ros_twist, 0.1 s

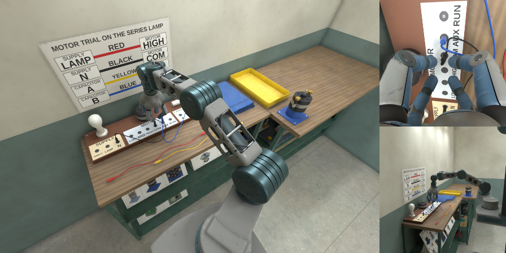R 674 4 113, 13 2 -99, -76 65 -9, 34, tips 0 -26 157, 27 0 157, 0 27 157, -26 0 158. Base. Camera 12 129 749, 60 -29 -74, -44 -90 0

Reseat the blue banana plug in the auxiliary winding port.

twist: {linear: {x: 0.000, y: 0.000, z: 0.000}, angular: {x: 0.00, y: 0.00, z: 0.00}}
gripper: {position: 0.034}
thumb: {thumb_x: 0.000, thumb_y: 0.000, thumb_z: 0.000}
index: {index_x: 0.000, index_y: 0.000, index_z: 0.000}
middle: {middle_x: 0.000, middle_y: 0.000, middle_z: 0.000}
ring: {ring_x: 0.000, ring_y: 0.000, ring_z: 0.000}
cmd_vel: {linear: {x: 0.000, y: 0.000}, angular: {z: 0.00}}
